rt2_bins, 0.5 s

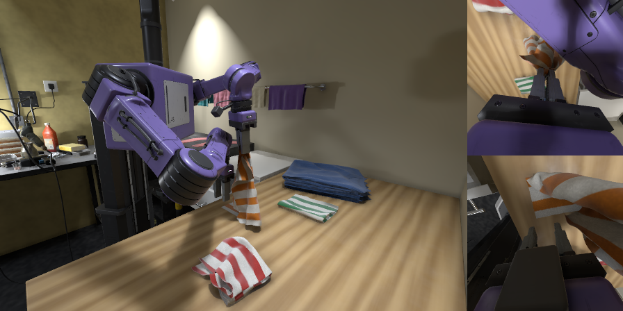R 295 -12 881, 4 -2 -100, 80 -60 5, 38. L 379 -57 1074, 8 6 -99, -57 82 0, 9. Base. Camera 450 -720 1230, -15 95 -26, 99 16 1

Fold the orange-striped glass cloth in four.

0 133 142 95 126 129 127 153 128 128 128 128 128 128 241 128 128 128
